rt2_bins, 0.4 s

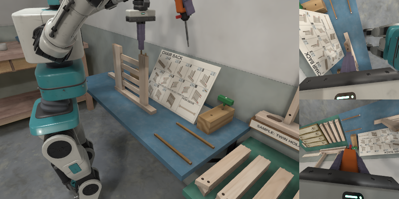R 463 -337 519, 41 -13 -90, 13 99 -8, 42. L 417 -30 338, 0 0 -100, -100 -9 0, 0. Base. Camera 101 -909 563, 33 81 -49, 93 -38 1

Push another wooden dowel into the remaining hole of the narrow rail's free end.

0 128 128 128 128 128 128 192 128 129 115 128 128 128 255 128 128 128
